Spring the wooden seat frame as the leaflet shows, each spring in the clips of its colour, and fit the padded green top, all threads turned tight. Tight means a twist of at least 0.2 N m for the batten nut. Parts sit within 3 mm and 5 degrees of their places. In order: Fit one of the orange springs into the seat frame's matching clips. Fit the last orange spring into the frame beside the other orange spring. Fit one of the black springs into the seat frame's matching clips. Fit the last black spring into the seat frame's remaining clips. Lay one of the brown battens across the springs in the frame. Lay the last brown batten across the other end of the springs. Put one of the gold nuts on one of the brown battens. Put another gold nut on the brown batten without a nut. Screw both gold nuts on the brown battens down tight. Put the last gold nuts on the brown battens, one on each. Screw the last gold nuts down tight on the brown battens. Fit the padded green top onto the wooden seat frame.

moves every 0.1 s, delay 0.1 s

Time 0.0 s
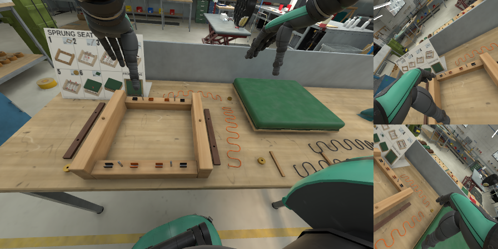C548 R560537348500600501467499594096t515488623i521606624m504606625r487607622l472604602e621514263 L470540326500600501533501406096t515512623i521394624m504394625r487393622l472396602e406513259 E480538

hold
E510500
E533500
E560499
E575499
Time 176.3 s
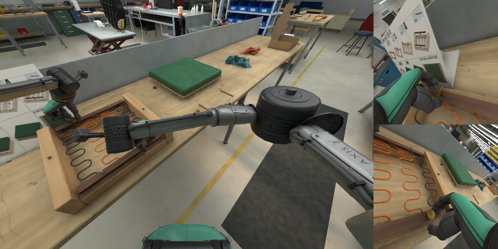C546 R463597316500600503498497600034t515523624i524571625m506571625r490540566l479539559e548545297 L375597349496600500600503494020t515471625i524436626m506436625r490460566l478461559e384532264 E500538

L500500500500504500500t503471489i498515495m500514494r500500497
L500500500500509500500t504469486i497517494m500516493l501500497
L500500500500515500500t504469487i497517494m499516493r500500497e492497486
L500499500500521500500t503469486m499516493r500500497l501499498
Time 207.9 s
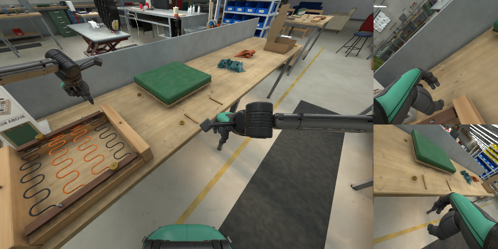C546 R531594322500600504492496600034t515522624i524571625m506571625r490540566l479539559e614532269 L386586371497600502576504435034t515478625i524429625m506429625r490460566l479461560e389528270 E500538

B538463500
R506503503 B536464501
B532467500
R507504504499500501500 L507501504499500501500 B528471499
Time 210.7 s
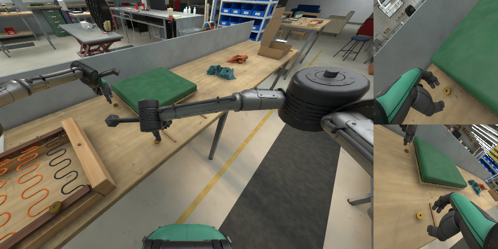C546 R473599329500600503492497600040t515519624i524574625m506574625r490540566l479539559e563537299 L398600392499600503544503410040t515481625i524426625m506426625r490460566l479461560e407537286 E500538

L503503503500501501500
hold
hold
hold
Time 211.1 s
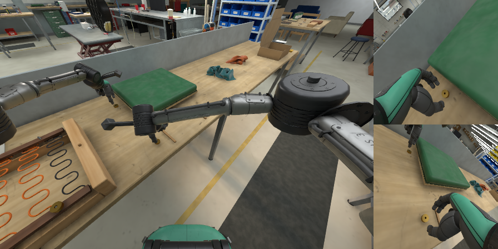C546 R470601330500600504492496600040t515519624i524574625m506574625r490540566l479539559e559539300 L398601394498600503542504409040t515481625i524426625m506426625r490460566l479461560e409539287 E500538

hold
R502502502 L501502502
R502503502 L501503503
hold
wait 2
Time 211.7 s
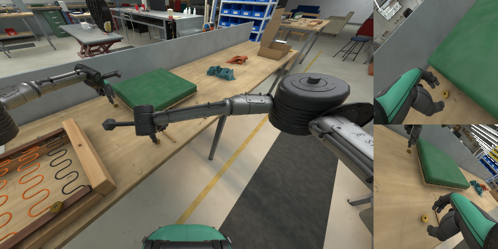C546 R470602330500600504491496600040t515519624i524574625m506574625r490540566l479539559e559539300 L398602394498600503542504409040t515481625i524426625m506426625r490460566l479461560e409539288 E500538

hold
R502500501e491501502 L501500502e490501495
Re492505504 Le486504495
Re492509506 L501501501e483507494
Re492510506 Le482508493
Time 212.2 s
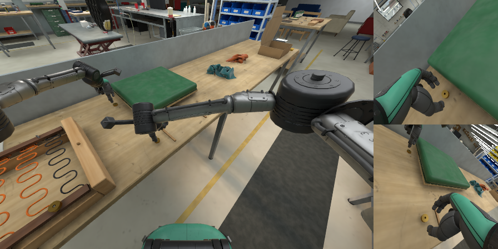C547 R470598329500600504491496600040t515519624i524574625m506574625r490540566l479539559e560538300 L398598393498600503542504409040t515481625i524426625m506426625r490460566l479461560e407537286 E500538

Re492511506 L501500502e483509494
R501501501e491511506 Le485509495
R501502501e490508505 L501502501e488508495
Re490503502 Le490504495
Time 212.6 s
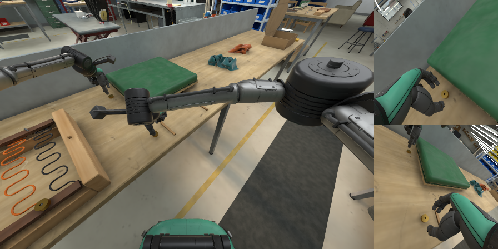C549 R470591325500600504492496600040t515519624i524574625m506574625r490540566l479539559e561534298 L398591389498600503542504409040t515481625i524426625m506426625r490460566l479461560e404532282 E500538

L501501501
hold
hold
hold
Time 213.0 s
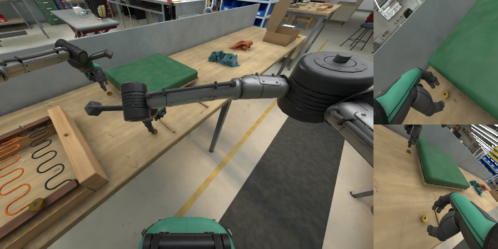C549 R470588324500600504492496600040t515519624i524574625m506574625r490540566l479539559e561533298 L398588388498600503542504409040t515481625i524426625m506426625r490460566l479461560e403531281 E500538

R500504502 L501504502
R498509505 L501512505
R496516508 L501521508499500499500
R497522507 L500524507
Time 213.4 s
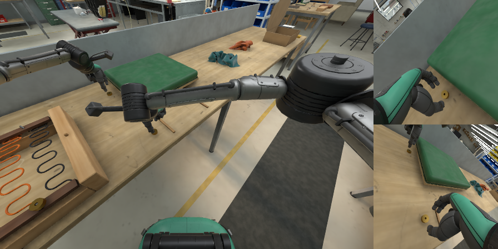C549 R469590325500600504491496600040t515519624i524574625m506574625r490540566l479539559e560534298 L398590389498600503542504409040t515481625i524426625m506426625r490460566l479461560e404532282 E500538

R500525504 L500522504
R501522501 L501517501
R501515501 L501513500
R501512501 L501509501
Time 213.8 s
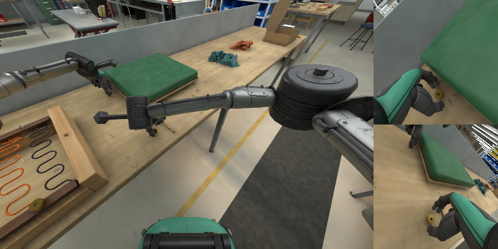C549 R468599327500600504492496600040t515519624i524574625m506574625r490540566l479539559e558539297 L398599390499600502542502409040t515481625i524426625m506426625r490460566l479461560e407537284 E500538

R501512501
R501508501
R502506501499500500500
Re490498500
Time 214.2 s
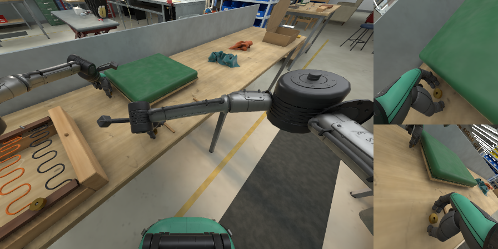C549 R468602327499600504491496600040t515519624i524574625m506574625r490540566l479539559e558540298 L398601390499600502542503409040t515481625i524426625m506426625r490460566l479461560e407538285 E500538

hold
hold
Rt500502500i500498500m500498500 Lt501496500i500503500m500503500
R502504501t500508500i500492500m500492500 Lt500490500i500508500m500509500
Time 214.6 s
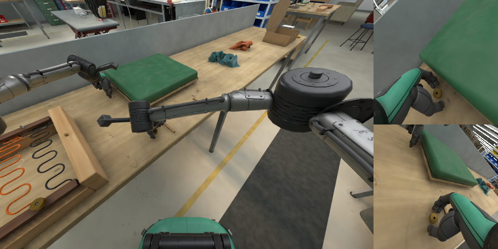C549 R468602327499600503491497600039t515520624i524574625m506574625r490540566l479539559e558540298 L398601390499600502542503409040t515481625i524426625m506426625r490460566l479461560e407538285 E500538

Rt500511500i500489500m500489500 Lt500487500i500512500m500512500
Rt500511500i500489500m500489500 Lt500487500i500512500m500513500
Rt500511500i500490500m500490500 Lt500498499i500502499m500502499
Rt501510500i500495500m500495500 Lt501492497i499502499m500503498r500500499l500500499
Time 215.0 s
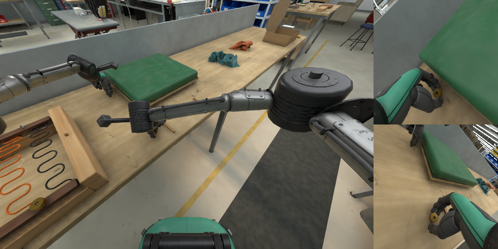C549 R468602327499600503491497600021t514527624i524563625m506563625r490540566l479539559e558540298 L398600391499600502542503409020t515472625i524437626m507437626r490460566l479461560e407537285 E500538

Rt501501500i499500500m501500500 Lt502483494i498505498m499506496r500500497l500500497
Rt501510497i499497499m500497498r500500499l500500499 Lt502479493i498508498m499510496
Rt502517494i498493497m500493496r500500497l500500497 L501502502i499509497r500500497
R502504502t503523492i498490496m499490495l501500497 Li499510497m500511496r500500497l501499498
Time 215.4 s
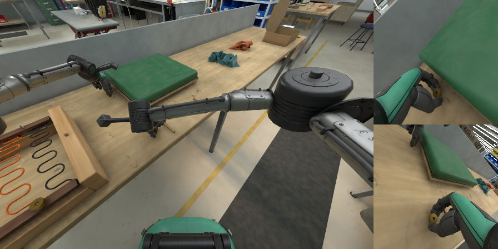C549 R468601327499600503491497600020t515527625i524561626m506562626r490540566l479539559e558540298 L398601390499600502542503409018t515469624i523436625m506436625r490460564l479461557e407538285 E500538

R501499502r500500497 Ll501499498
R502493502t502522493i498489497m500490496r500500497l501501497 L501501502r500500497l501499498
R504485503501499500500 L501494501t501481494r500499497l500500498
R508480504500498500500i498488496r500500497 L501486501
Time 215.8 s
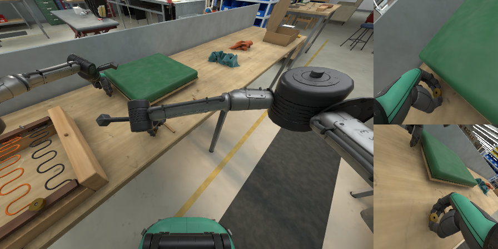C549 R468600326500600503491497600016t515529624i524561625m506561625r490540562l479539556e558539298 L398600390499600502542503409018t515469624i524437625m506437625r490460561l479460555e407537284 E500538

R517477507500496500500m499489496r500500497l500500498 L501475501t500487496i499505498m500507497r500499497l500500498
R526476511500493500500e522484499 L502467500l500499498
R532477513500491500500i498489496r500501497l500501498e529483497 L512462495500502500500r500499498
R535477514500491500500e532485495 L523462487500503500500l500499499e479478482
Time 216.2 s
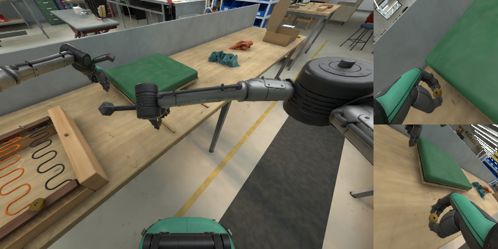C549 R475591329500600503485497599016t515529624i524560625m506561625r490540559l479540553e567534297 L398591390499600503542503409018t515470624i524437625m506436625r490459557l478459552e405533283 E500538

R537479515499490500500e534489492 L532469479500503500500
R537480515499489500500r499501499l500501499e533489490 L539476474499503500500t501485496i499507499m499509497r499499499l500499499
R537481515499489501500 L543483472499504500500t502483495i499508498m499510496
R537481515499489501500 L545487472499505500500t502481494i499509498m499511496
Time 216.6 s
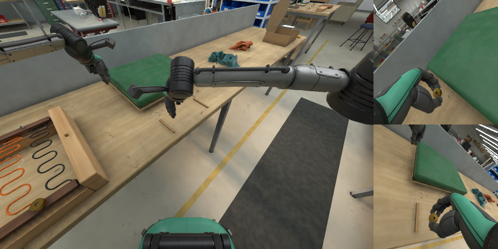C549 R489581335499600503471497596016t515529624i524560625m506560625r490541557l479541552e584530293 L410577382499600503538503408018t515470624i524437625m506436625r490458556l478458551e398525277 E500538

R538483516500489500500r500502499 L546489471499504500500i499509497r500499500
R538483516500490500500 L546491471499504499500
R539484516500490500500 L546493470499504499500e490493487
R538485516500490500500e518494487 L546497470499504500500
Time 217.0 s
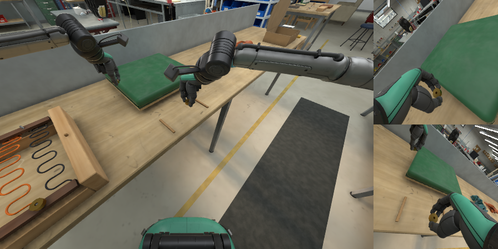C549 R507571342498600503455496589016t515529624i524560625m506560625r490543556l478542551e602528284 L431570368499600504532504405017t515469624i524438625m505437625r490457556l478458551e394521272 E500538

R535489515499492500500e514494489 L544500472499504500500
R531492513499493500500 L540502475499504500500
R524499511500495500500 L530507481
R517504508500497500500 L521510487t501484495i498506498m500509496
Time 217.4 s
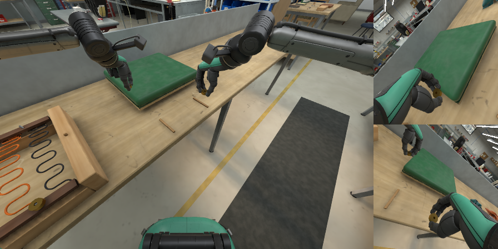C549 R520566347498600502444497583016t515529624i524560625m506560625r490543556l478542551e608528279 L448569355499600504527504404017t515469624i524438625m505437625r490457556l478458551e395519272 E500538

R510506505500498500500 L512509494499501499500t501486496i499505498m500508496
Lt501487497m500508497
hold
Lt501487496m500507497
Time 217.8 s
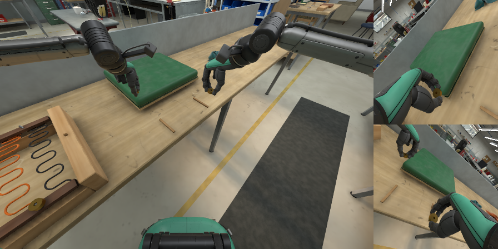C549 R524567348498600503442496582016t515529624i524560625m506560625r490543556l478542551e609529278 L452572353500600503526503403018t514470624i524437625m506437625r490457556l478458551e395520272 E500538

R501501501t501521493
B500501504
B500501511
B500501519
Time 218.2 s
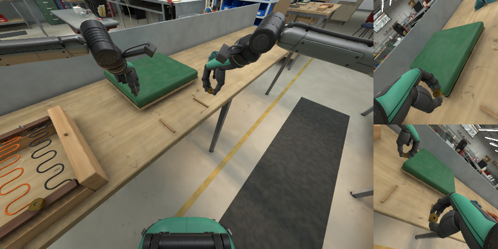C549 R524567348498600503442496582016t514529624i524560625m506560625r490543556l478542551e609529278 L452572353500600503526503403018t514470624i524438625m506436625r490457556l478458551e395520272 E500538

B500502527
B501503535
B501504543
B501504549
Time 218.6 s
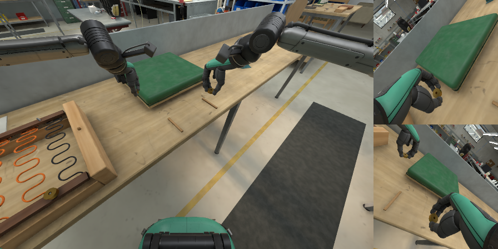C549 R524567348497600503443496582016t514529624i524560625m506561625r490543556l478542551e609529278 L452572353500600503526503403018t514470624i524438625m506436625r490457556l478458551e395520273 E500538

B501504555
B500503560
B500505567
B501507572
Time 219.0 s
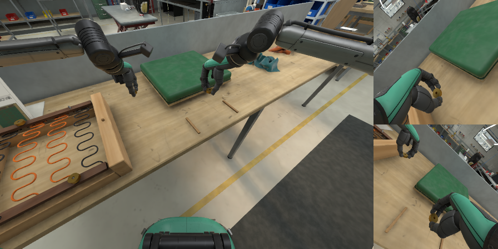C550 R521567346497600502443496582016t514529624i524560625m506561625r490543556l478542551e604527275 L449572351499600502526502403018t514470624i524438625m506436625r490457556l478458551e389519268 E500538

B502508577
B502507580
B502507583
B502507584
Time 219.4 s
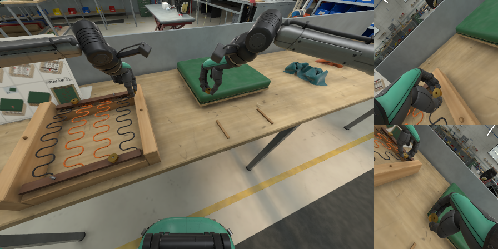C550 R521567347498600503442497582016t514529624i524560625m506561625r490543556l478542551e605527276 L449572351500600502526502403018t514470624i524438625m506436625r490457556l478458551e390520268 E500538

B502507585
B502507586
B501507585
B501507584
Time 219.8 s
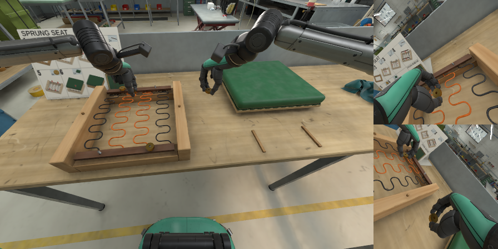C550 R521567347498600503442497582016t514529624i524560625m506561625r490543556l478542551e602527280 L449572351500600503526502403018t514470624i524438625m506436625r490457556l478458551e388520265 E500538

B501507582
B502506579
B502506575
Rt503520494m500489495 B501506571
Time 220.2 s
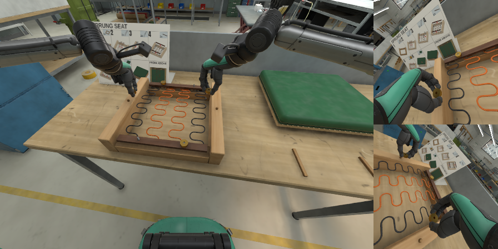C550 R521567347498600503442497582016t514529624i524560625m506561625r490543556l478542551e605527277 L449572351500600503526502403018t514470624i524438625m506436625r490457556l478458551e390520268 E500538

B501506567
B501505561
B501504555
B501504548
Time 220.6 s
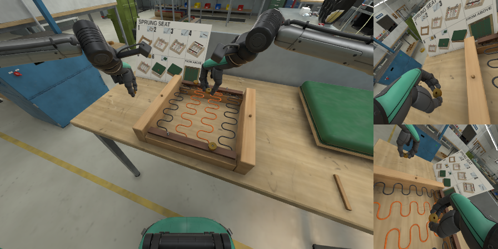C550 R521567347498600503442497582016t514529624i524560625m506560625r490543556l478542551e605527277 L449572351500600503526502403018t514470624i524438625m506436625r490457556l478458551e390520268 E500538

B501504542
B501503534
B501502526
B500501518
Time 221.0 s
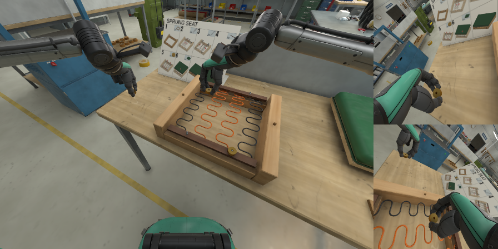C550 R521567347498600503442497582016t514529624i524560625m506560625r490543556l478542551e605527277 L449572351500600503526502403018t514470624i524438625m506436625r490457556l478458551e390520268 E500538

B500501510
hold
hold
hold
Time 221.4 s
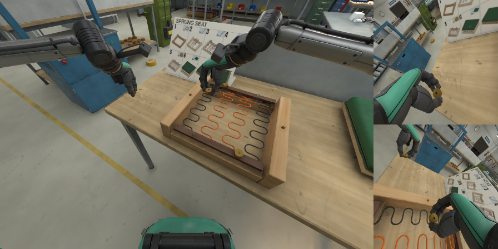C550 R521567347498600503442496582016t514529624i524560625m506560625r490543556l478542551e605527277 L449572351500600503526503403018t514470624i524438625m506436625r490457556l478458551e390520268 E500538

R508500502500499500500 L508499494
R518501505500497500500 L517498488
R527501508500496500500 L527497482500501500500
R533501509500494500500 L533497478500502500500
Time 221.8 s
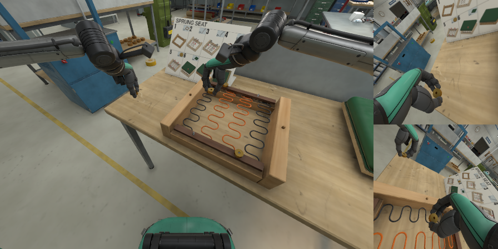C550 R524567348498600503441497581016t515529624i524560625m506560625r490543556l478542551e607528275 L452571349500600503526503403018t514470624i524438625m506436625r490457556l478458551e391520269 E500538

R539501511500493500500 L538497474500502500500e513491511
R543501512500491500500 L541496472500502500500
R545500513500490500500 L542495471500502500500t500487496
R546501513500490500500e506503493 L543495471500502500500t500484495i498506498m500509496
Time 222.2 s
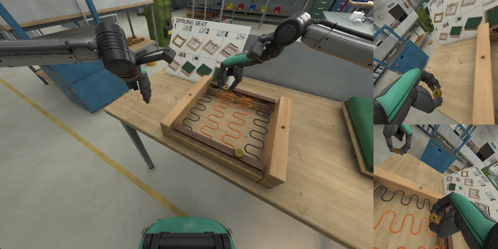C550 R542568353497600502432497573016t515529624i524560625m506560625r490543556l478542551e613531269 L470570337500600503523503403018t514470624i524438625m506436625r490457556l478458551e398516275 E500538

R546501514500490500500e504502495 L543495471500503500500t501482494i498507498
R546501514500490500500e501502499 L543495471t502480494i498508498m500511496
R545503513500490500500 L543496472500502500500
R544503513501491499500 L542497472500502500500
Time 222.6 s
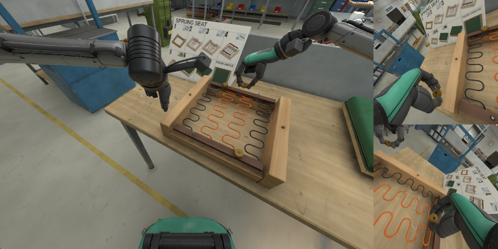C550 R562568359497600501422496562016t515529624i524560625m506560625r490543556l478542551e613532268 L488568325500600504520504402017t514469624i523438625m506436625r490457556l478458551e410512283 E500538

R540505512501492499500 L539499473499502500500t502481494m500511495e534493515
R535506510500493500500 L534502476499502500500e533493512
R526509508500495500500 L526506482
R516511505500497499500 L518509488500501500500t502484495i499506498m500510496
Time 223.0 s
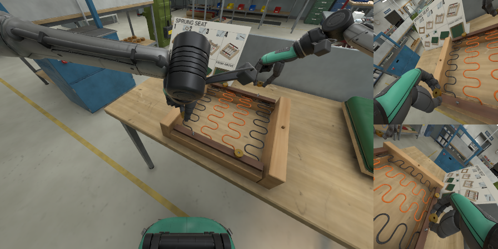C550 R577571363496600502416496554016t515529624i524560625m506560625r490543556l478542551e611534270 L502568315499600503517503402017t514469624i523438625m506436625r490457556l478458551e421510287 E500538

R508508502500498499500 L509507494t501488497i500504499m500508497
R502501501
Lt502487496
hold
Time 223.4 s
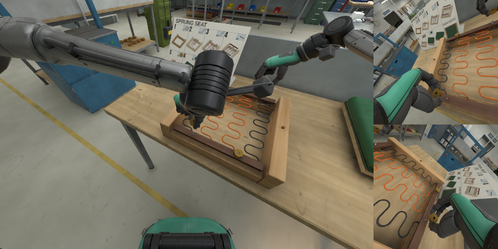C550 R581574365497600501414496551016t515529624i524560625m506560625r490543556l478542551e610535272 L507571312499600503516503401018t514470624i524438625m507436625r490457556l478458551e426511289 E500538

hold
hold
R499499499 L499499499
R499498499 L499498498
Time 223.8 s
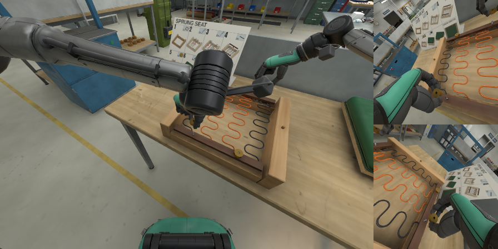C550 R581574365497600502414497551016t515529624i524560625m506560625r490543556l478542551e610535272 L507571312499600503516503401018t514470624i524438625m507436625r490457556l478458551e426511289 E500538

R499498499
hold
L500499500
hold
R500502499 L500502499
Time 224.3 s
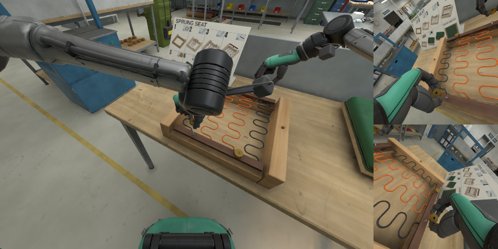C550 R581574364497600502414497551016t515529624i524560625m506560625r490543556l478542551e610535272 L507571311499600503516503401018t514470624i524438625m507436625r490457556l478458551e426511289 E500538

R499508498 L501510498
R499513498 L503518497
R499515498 L503521497
R499514498 L502518498
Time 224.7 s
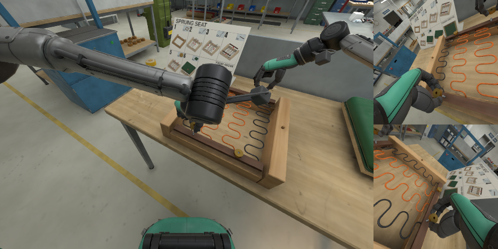C550 R580578364497600501414497551016t515529624i524560625m506560625r490543556l478542551e611537271 L508577311499600503516503401018t514470624i524438625m507436625r490457556l478458551e428514290 E500538

R499509500 L500511499
R499505501 L498505500e498500500
R499503502 L498503501e499497499
R499503502 L498503501e500498499
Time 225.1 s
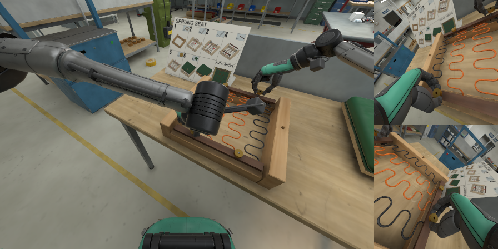C550 R580582364497600501414497551016t515529624i524560625m506560625r490543556l478542551e610538271 L507581311499600503516503401018t514470624i524438625m507436625r490457556l478458551e428515291 E500538

R499503501 L499503501e500500500
R500503500 L500503500e499502501
R500503500 L500502500
hold
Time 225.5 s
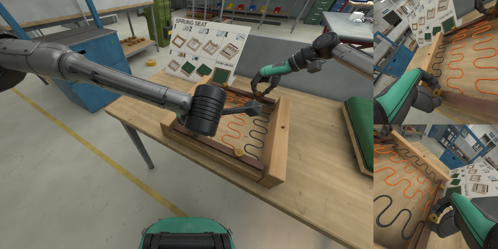C550 R580583364497600501414497551016t515528624i524560625m506559625r490543556l478542551e610538272 L507582311499600503516503401018t514470624i524438625m507436625r490457556l478458551e428515291 E500538

Lt503487496m499509496
Rt500522493
hold
R500501500 L500502500
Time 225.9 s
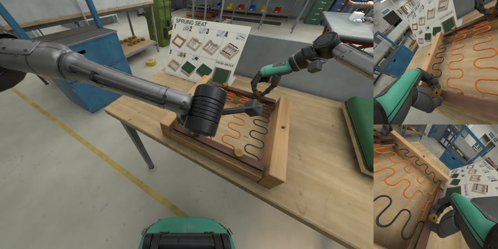C550 R580582364497600502414497551016t515528624i524560625m506559625r490543556l478542551e610538271 L507582311499600503516503401018t516470624i524437625m506436625r490457556l478458551e428515291 E500538

R500503500 L500503500
R500504500 L500503500
R499503501 L500503500
hold
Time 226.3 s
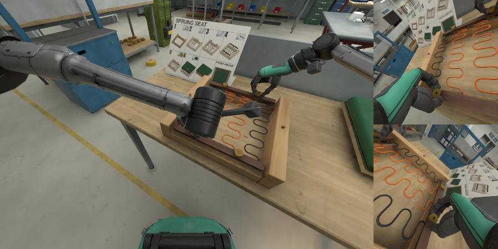C550 R580583364497600502414497551016t515528624i524560625m506559625r490543556l478542551e610539272 L507583311499600503517504401017t516469624i524438625m506436625r490457556l478458551e428515291 E500538

Lt500486496i499506498
R500503501 Lt500484495i499507498m499510496
Lt500482495
R500503501500504500500 L500501500500504500500t500481494i499508498m500511496
R500504501500515500500e510497488 L500501500500515500500t500482494i498508497
R500504501500526500500m500492496e516494480 L499502500500526500500
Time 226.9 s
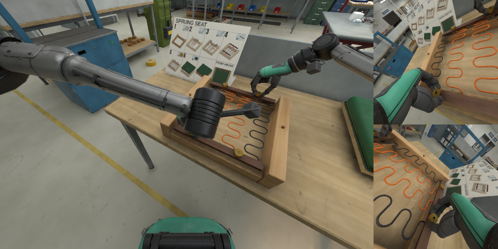C550 R580583364497600502415496553016t514528624i524560625m506559624r490543556l478542551e611539271 L507583311499600504514504401017t516469624i524438625m506436625r490457556l478458551e428516291 E500538

R500504501500536500500 L499502500500536499500
R500504501500542500500 L499502500500542499500e459503483
R500504501500544500500 L499501500500544500500
R501504501500544500500 L499501500500544500500
